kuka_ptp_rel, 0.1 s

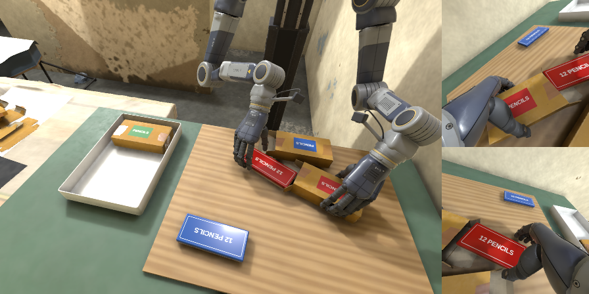R joints 24 21 -66 103 -12 -87 76, 474 -53 42, 12 23 -97, 88 -47 -1, 79, tips 15 0 125, 21 95 126, 4 94 125, -13 95 122, -27 93 108. L joints 28 33 -30 79 41 -79 -14, 551 161 41, -17 -23 -96, -91 41 6, 93, tips 15 9 123, 21 -99 125, 4 -99 126, -13 -98 122, -27 -98 105. Torso joints 579. Base. Camera 919 -87 547, -67 -12 -74, -20 98 3

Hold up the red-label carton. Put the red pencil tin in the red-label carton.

R: PTP_REL {A1 0.38, A2 -0.58, A3 -0.19, A4 -0.39, A5 -0.44, A6 0.77, A7 -0.10}
R: GRIP(52.5)
R: SET_thumb({thumb_x 0.0, thumb_y 2.9, thumb_z 0.4})
R: SET_index({index_x 0.0, index_y -3.2, index_z 0.5})
R: SET_middle({middle_x 0.0, middle_y -3.2, middle_z 0.0})
R: SET_ring({ring_x 0.0, ring_y -2.4, ring_z 0.0})
L: PTP_REL {A1 0.12, A2 -0.42, A3 0.05, A4 0.24, A5 -0.11, A6 0.47, A7 -0.10}
L: GRIP(96.0)
L: SET_thumb({thumb_x 0.4, thumb_y 1.7, thumb_z -0.6})
L: SET_index({index_x 0.0, index_y -1.8, index_z -0.6})
L: SET_middle({middle_x 0.0, middle_y -1.6, middle_z -0.4})
L: SET_ring({ring_x 0.0, ring_y -1.9, ring_z -0.1})
L: SET_little({little_x -0.2, little_y -2.6, little_z -1.7})
